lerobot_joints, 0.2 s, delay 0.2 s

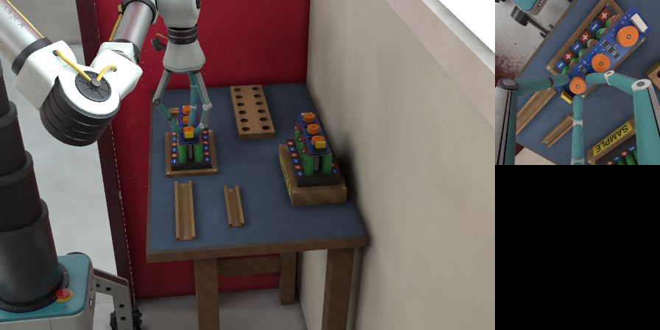R joints 44 35 -69 123 55 -102 66, 432 -78 98, 0 0 -100, 98 20 0, 30, tips 0 -21 199, 19 10 199, -18 11 199. Torso joints 455. Camera 410 -1320 804, 10 83 -55, 99 -12 -1
{"j1.pos": 44.4, "j2.pos": 35.0, "j3.pos": -69.0, "j4.pos": 123.0, "j5.pos": 54.7, "j6.pos": -101.9, "j7.pos": 65.9, "grip.pos": 17, "thumb_x.pos": 0.0, "thumb_y.pos": -21.2, "thumb_z.pos": 199.0, "index_x.pos": 18.6, "index_y.pos": 10.3, "index_z.pos": 199.3, "middle_x.pos": -18.4, "middle_y.pos": 11.3, "middle_z.pos": 199.3, "t1.pos": 455.4}

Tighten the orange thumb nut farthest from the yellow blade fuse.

{"j1.pos": 49.5, "j2.pos": 33.1, "j3.pos": -70.8, "j4.pos": 124.1, "j5.pos": 58.9, "j6.pos": -103.4, "j7.pos": 77.5, "grip.pos": 18, "thumb_x.pos": 0.0, "thumb_y.pos": -22.1, "thumb_z.pos": 199.0, "index_x.pos": 19.1, "index_y.pos": 11.0, "index_z.pos": 199.3, "middle_x.pos": -18.7, "middle_y.pos": 11.8, "middle_z.pos": 199.3, "t1.pos": 454.8}
